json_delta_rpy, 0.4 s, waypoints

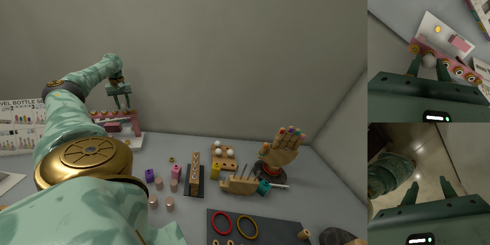R 331 -377 144, -1 0 -100, 51 -86 0, 54. L 188 787 240, 0 0 -100, -98 18 0, 38. Base. Head 58 34. Camera 124 76 564, 44 70 -56, 85 -53 0

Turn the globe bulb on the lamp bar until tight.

{"right": {"position": {"x": 0.1, "y": -0.8, "z": -0.4}}, "left": {"position": {"x": 0.0, "y": -0.8, "z": 1.8}, "rotation": {"roll": 0.0, "pitch": -0.2, "yaw": 26.1}, "grip": 0.41}, "head": {"pan": -0.2, "tilt": 0.0}}
